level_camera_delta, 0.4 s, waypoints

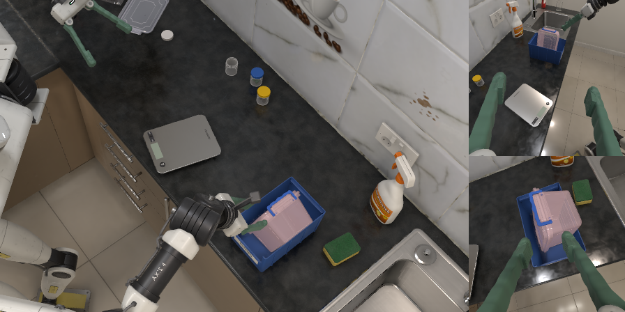R 127 1379 627, 52 77 36, 51 6 -86, 48. L -263 1201 1027, 71 50 -49, -60 8 -79, 124. Camera 1646, 5 86 50, 100 -6 0

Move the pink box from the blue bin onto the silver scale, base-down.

R535566525500501500500 L500500500
